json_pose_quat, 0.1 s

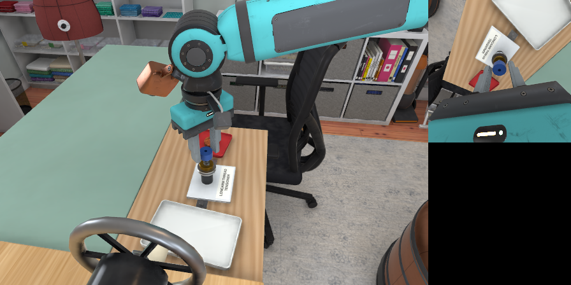R 825 409 848, -1 -1 -100, 38 92 -1, 37. Camera 587 770 1242, 39 -65 -65, -87 -50 -2
{"arm": {"position": [0.825, 0.409, 0.848], "rotation": [0.002, -0.196, -0.981, 0.004], "gripper": 0.037}}

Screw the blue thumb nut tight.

{"arm": {"position": [0.825, 0.408, 0.848], "rotation": [0.001, 0.082, -0.997, 0.000]}}
